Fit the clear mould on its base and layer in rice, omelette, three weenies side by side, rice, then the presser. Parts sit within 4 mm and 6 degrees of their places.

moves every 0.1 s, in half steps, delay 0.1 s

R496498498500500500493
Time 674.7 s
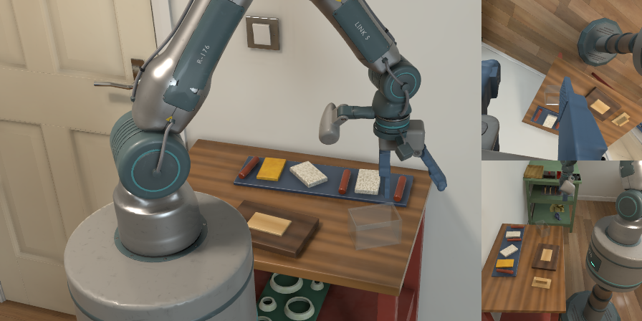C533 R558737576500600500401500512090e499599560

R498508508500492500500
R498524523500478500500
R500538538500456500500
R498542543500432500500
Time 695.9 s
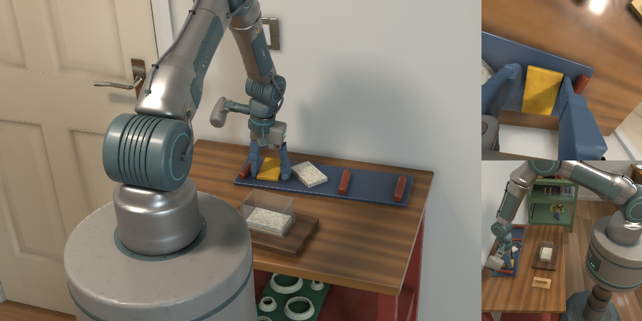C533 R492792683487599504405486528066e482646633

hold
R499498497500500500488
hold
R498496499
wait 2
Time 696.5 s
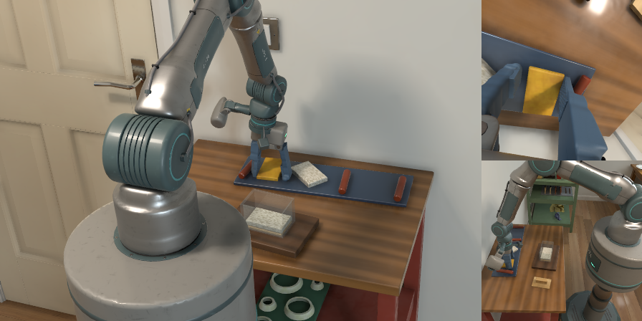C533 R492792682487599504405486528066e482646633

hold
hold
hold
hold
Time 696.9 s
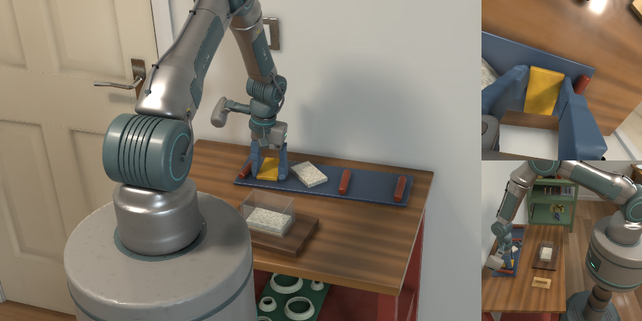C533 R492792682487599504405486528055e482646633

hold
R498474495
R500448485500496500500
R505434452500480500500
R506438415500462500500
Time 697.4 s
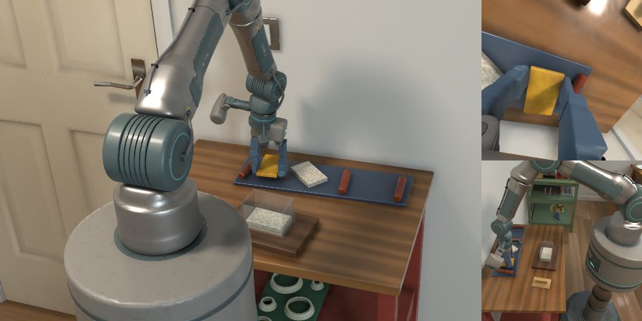C533 R492787682487599504405486527055e482642631

R510444392500442500500
R513450387500430500500
R512456384497422501500
R512458384497420501500
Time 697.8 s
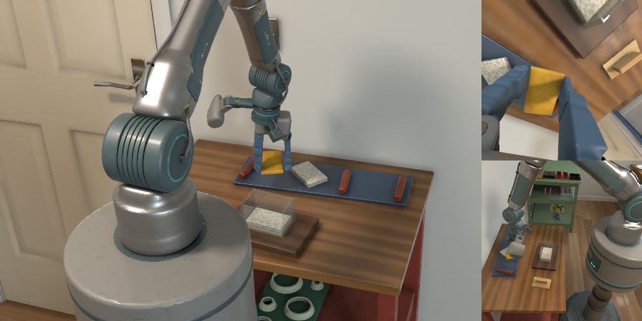C533 R494776662487599500401487491055e484627621

R512458384498420499500
R512458384498422499500
R513464382498422499500
R513474385496426500500
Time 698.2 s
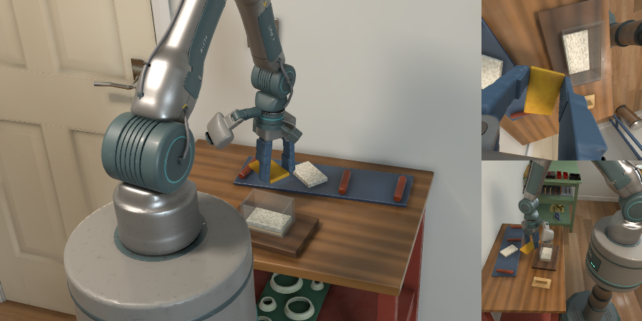C533 R497767639489599493421487440055e485616610

R510496401496442498500
R507518424498462499500
R503528455498480499500
R500526480
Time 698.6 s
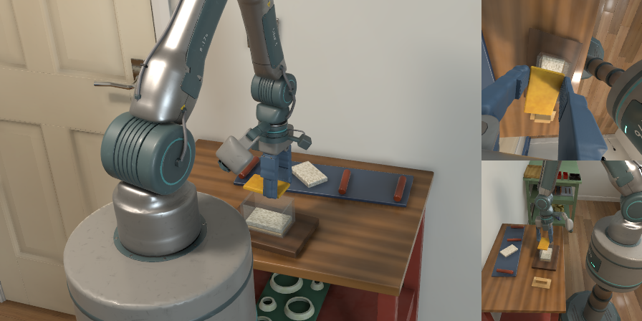C533 R500766619493599489453487413055e488611603

R500514496
R498504499
hold
hold
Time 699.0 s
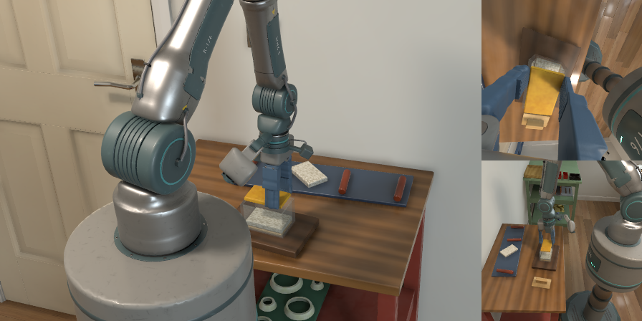C533 R500770617494599487456486412055e490614604

hold
R498504499
R497508501
R497506501501502498500
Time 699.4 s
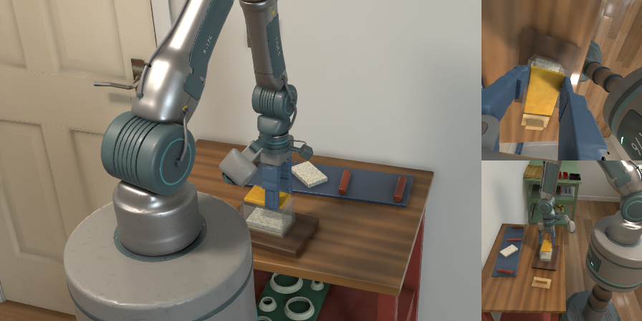C533 R500771617494599487455486412055e490614605

R498500499
hold
hold
hold
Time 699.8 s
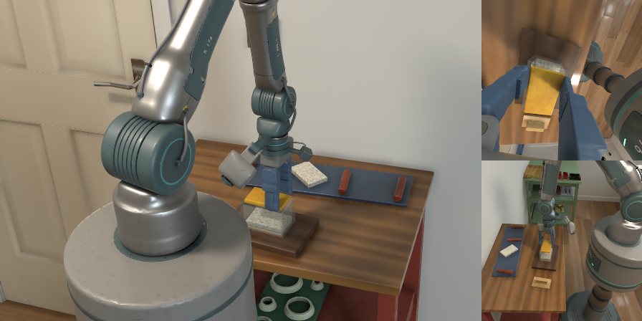C533 R500772617494599488455486412055e490615606

R498498499500500500509
hold
hold
hold
hold
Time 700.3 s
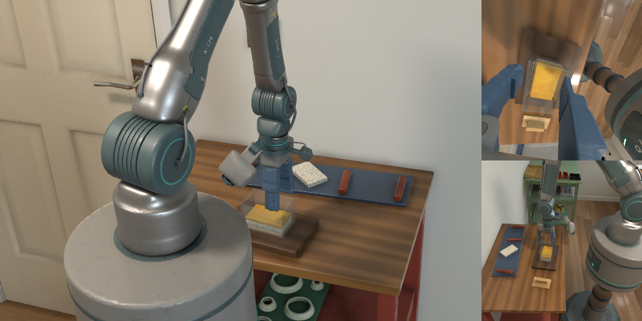C533 R500772617494599488455486412064e490615606

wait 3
R513486506500502500473
R533476515500508500500
R565482532503524499500
R589496546503542497500
R603506554504556495500
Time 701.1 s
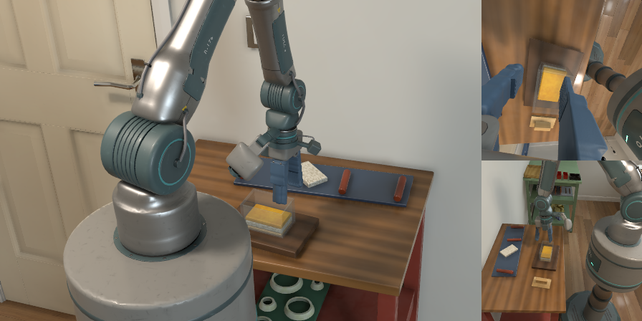C533 R507769621493599488448487416064e492615603

R604510557505564494500
R603512554505566494500
R603512554506566492500
R605512555504566491500
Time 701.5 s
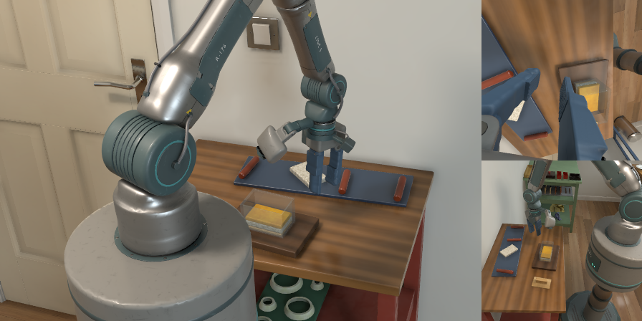C533 R528771632492599494417490445037e503622603

R604514552504566491500
R604514552502566492500
R604514552502566492500
R603514554502562492500
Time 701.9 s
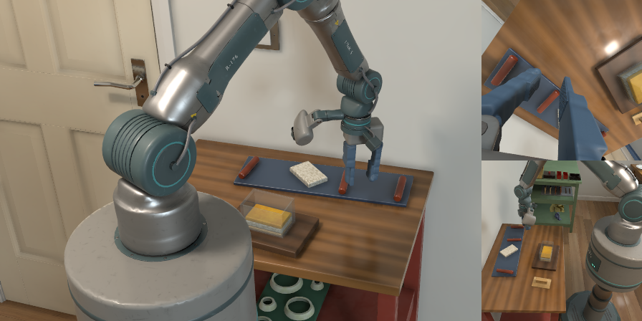C533 R550774644495600498401495490037e511633605

R600518551502556492500
R585522544501538494500
R568526534501522494500
R537528519
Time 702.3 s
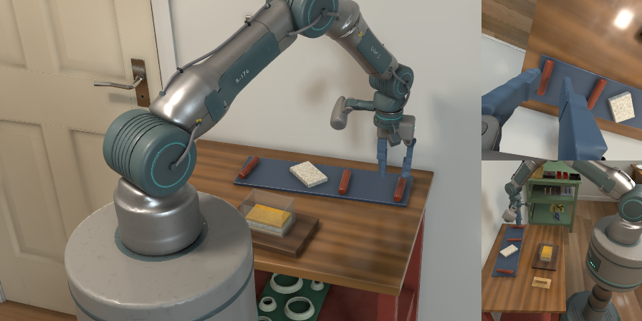C533 R571779654498600499404498528037e519649608

R510526507
R496514498
R496502498
hold
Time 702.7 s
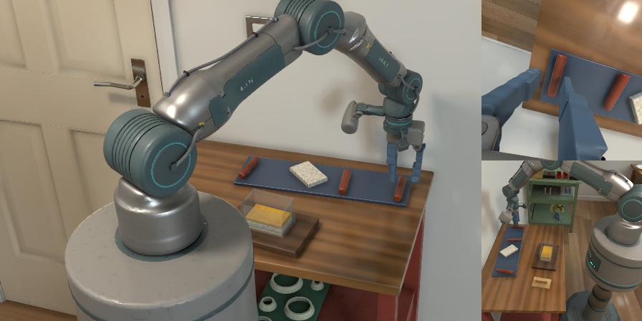C533 R576784657500600499405500532037e521657609

hold
hold
R496516498502500501490
R497536501
R498540499
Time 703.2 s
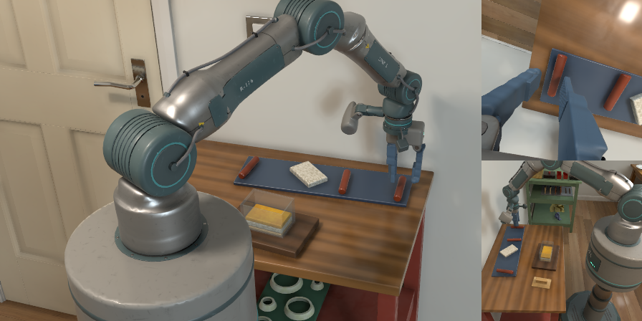C533 R576785657500600500405500531037e521657609

R498528499
R499512497
R502502496
hold
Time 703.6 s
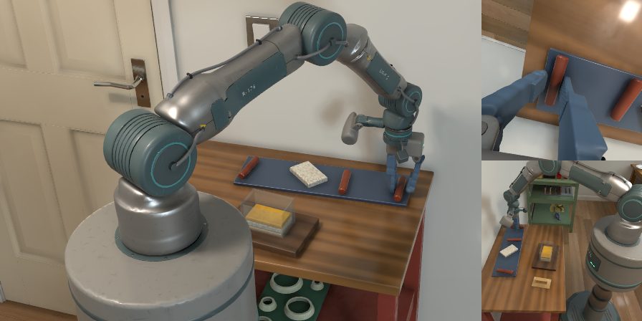C533 R576792657499600500405499531027e522663610

hold
hold
R497496497500498500488
hold
hold
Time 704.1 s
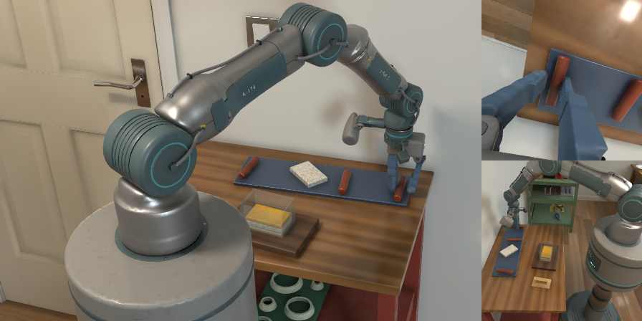C533 R576792657499600500405499531027e523663610

hold
hold
hold
R493472497
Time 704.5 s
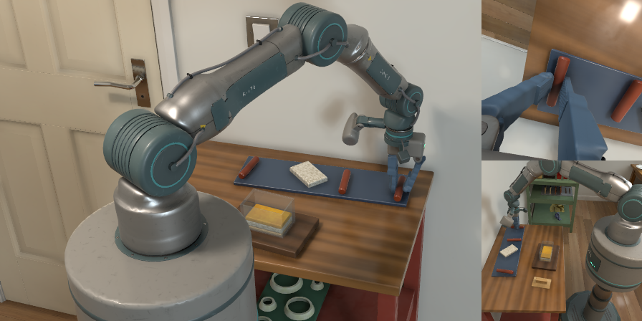C533 R576792657499600500405499531016e523663610

R483450494501498498500
R450440484501486498500
R413450469500472500500
R392460461500454500500
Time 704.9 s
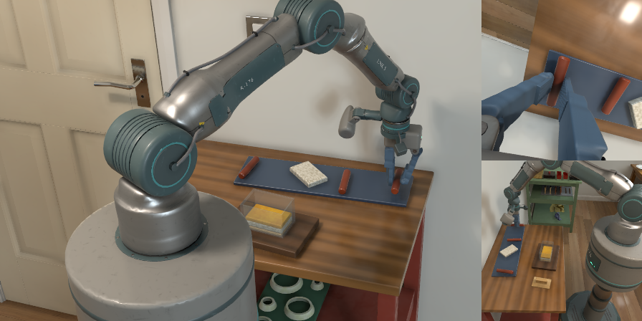C533 R572785655500600501404500527016e520654609

R387466459499440502500
R385472458499432502500
R387474459499432502500
R385476458497432501500
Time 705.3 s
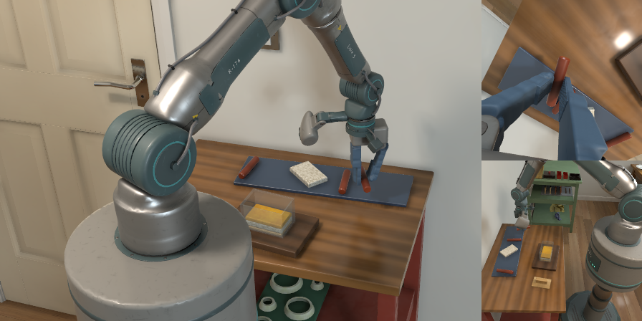C533 R550778648500600501401500489016e510635607

R385474458497432501500
R385474458499432502500
R387474459499432502500
R387478459499434502500
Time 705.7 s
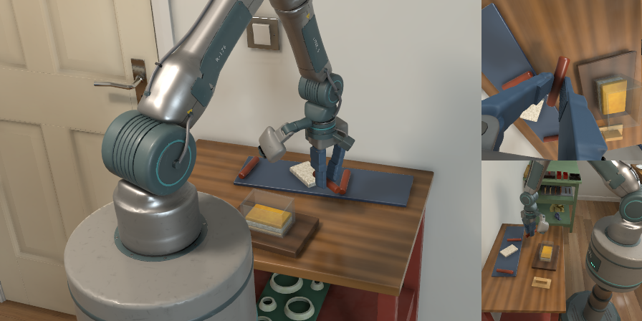C533 R527773639500600501418501443016e499623606

R389480460499438502500
R400484463499454502500
R417490470499470502500
R446502479499486502500
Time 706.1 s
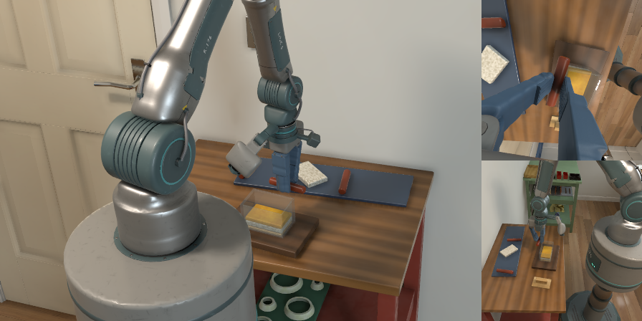C533 R505769631500600501448501414016e488614605

R470510488
R487508494
hold
hold
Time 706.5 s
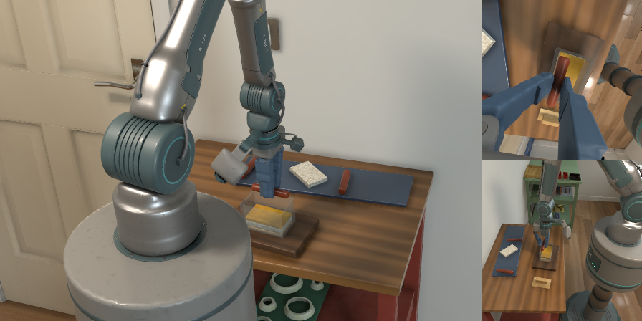C533 R498770628500600500454500411016e485614607

R498506499
R498516499
R498516499
R498510499
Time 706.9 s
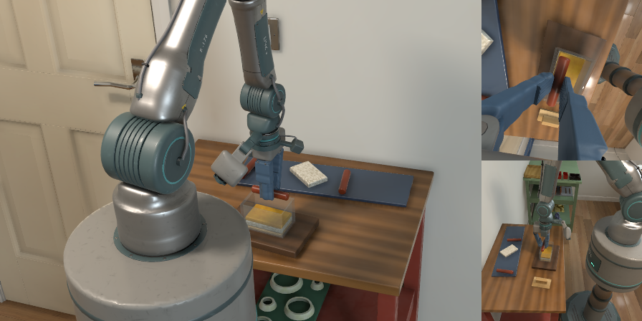C533 R498772628499600500454500411016e486615608

R499502497501500498500
R499500497
hold
hold
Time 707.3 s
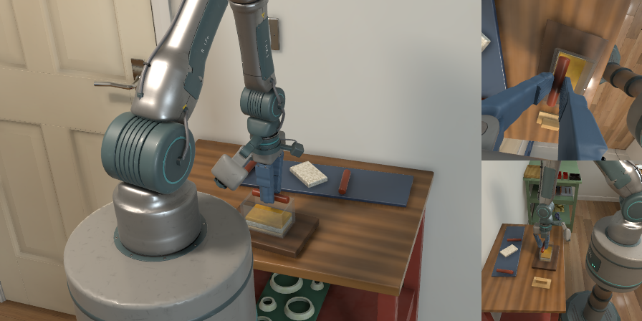C533 R498774628500600500454500411016e486616609

R496498498500500500506
hold
hold
hold
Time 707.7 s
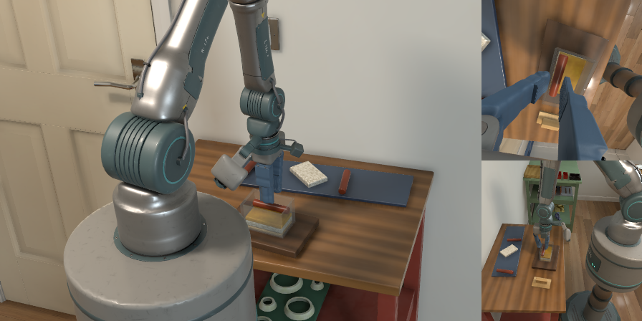C533 R498774628500600500454500411022e486616609

hold
hold
hold
hold
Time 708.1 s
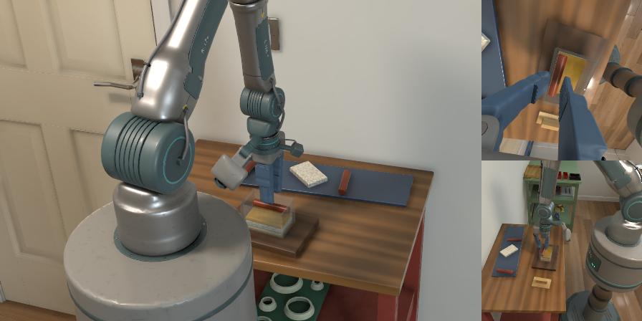C533 R498774628500600500454500411022e486616609

hold
hold
hold
R505480504500500500514
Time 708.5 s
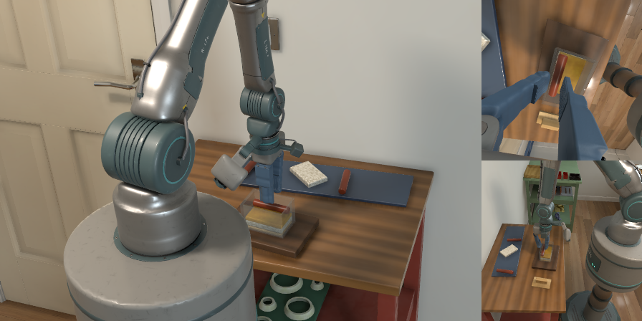C533 R498774628500600500454500411022e486616609

R515466511500504500500
R540472532500524500500
R562492551500548500500
R577506567500566500500
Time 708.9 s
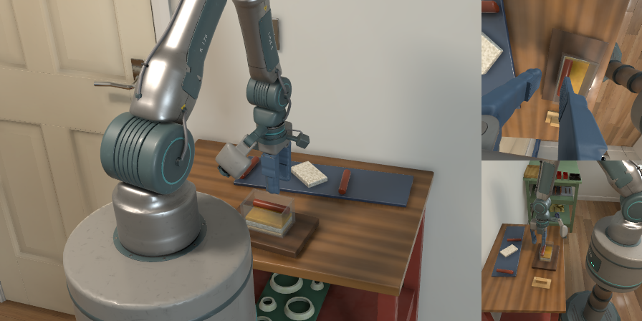C533 R503770633500600500444500417036e486614607

R578512569501574498500
R577514567501578498500
R576514564501578498500
R578514565501578498500
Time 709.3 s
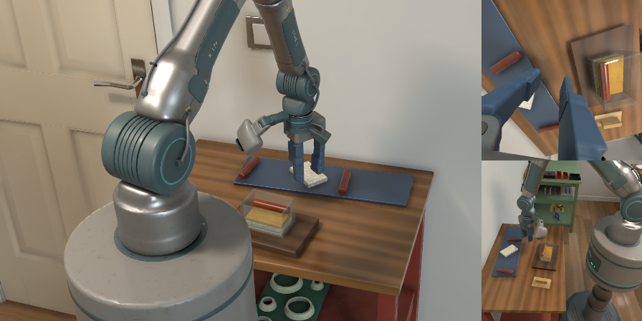C533 R520773647500600500410500457036e493622611

R578516565501578498500
R574518565501574498500
R569520561501568498500
R557526548503546499500
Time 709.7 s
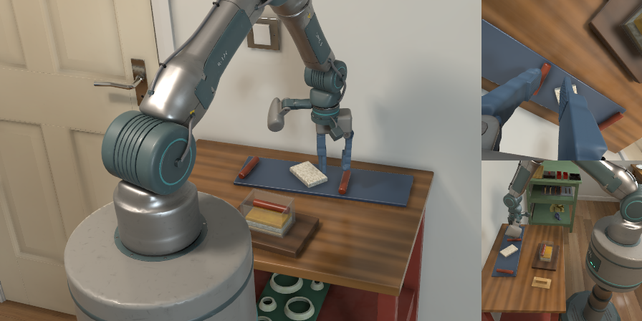C533 R536777661499600499400500510036e500634615

R541530535503524497500
R518528517
R504520506
R498510499
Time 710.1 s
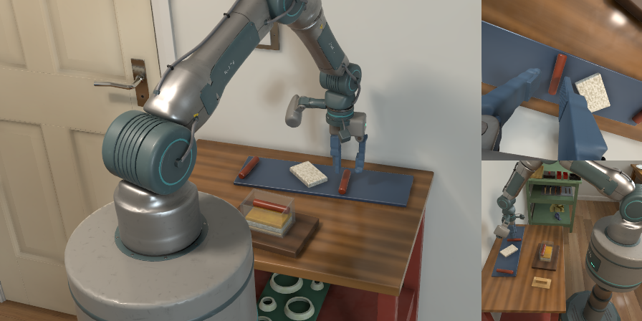C533 R543783667500600499403500526036e505645618

hold
hold
R496498498500500500500
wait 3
R497516497500500500490
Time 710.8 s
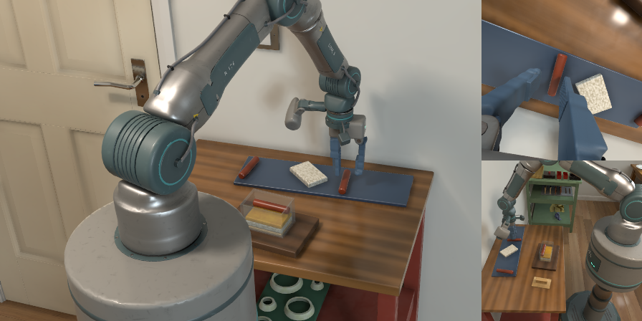C533 R543784668500600500403500526036e505646619

R495536497
R495540497
R498528499
R502512496
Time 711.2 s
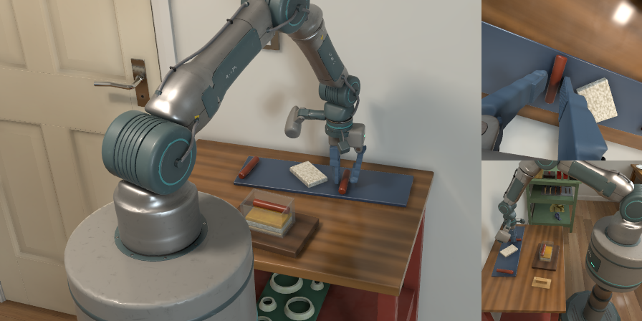C533 R543791667500600500403500526026e506650620

hold
R501496498
R499496497500500500489
hold
